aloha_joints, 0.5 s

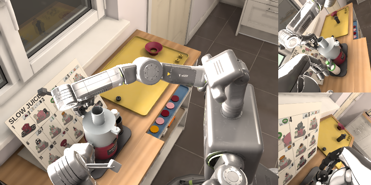R joints 121 -16 -136 32 119 -113 130, 584 -58 1021, 0 0 -100, -17 -99 0, 24, tips 16 27 124, 24 66 125, 6 66 125, -10 43 56, -22 42 51. L joints 102 49 -48 82 114 -107 -31, 461 262 1153, 0 -1 -100, -20 98 -1, 32, tips 15 -23 124, 24 -70 125, 6 -70 125, -10 -40 66, -22 -39 59. Torso joints 221. Base. Camera 261 667 1957, 9 -67 -74, -99 -13 0
[1.782, 0.859, -0.837, 1.427, 1.987, -1.862, -0.545, 0.33, 0.015, -0.023, 0.124, 0.024, -0.070, 0.125, 0.006, -0.070, 0.125, -0.010, -0.040, 0.066, -0.022, -0.039, 0.059, 2.114, -0.272, -2.376, 0.554, 2.081, -1.976, 2.271, 0.25, 0.016, 0.027, 0.124, 0.024, 0.066, 0.125, 0.006, 0.066, 0.125, -0.010, 0.043, 0.056, -0.022, 0.042, 0.051, 0.221, 0.000, 0.000, 0.000]

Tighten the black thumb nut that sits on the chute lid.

[1.782, 0.859, -0.837, 1.426, 1.987, -1.862, -0.546, 0.33, 0.015, -0.023, 0.124, 0.024, -0.070, 0.125, 0.006, -0.070, 0.125, -0.010, -0.040, 0.066, -0.021, -0.039, 0.059, 2.223, 0.079, -2.025, 1.262, 1.611, -1.632, 1.954, 0.36, 0.015, 0.022, 0.124, 0.024, 0.071, 0.125, 0.006, 0.071, 0.125, -0.010, 0.039, 0.062, -0.022, 0.040, 0.057, 0.221, 0.000, 0.000, 0.000]
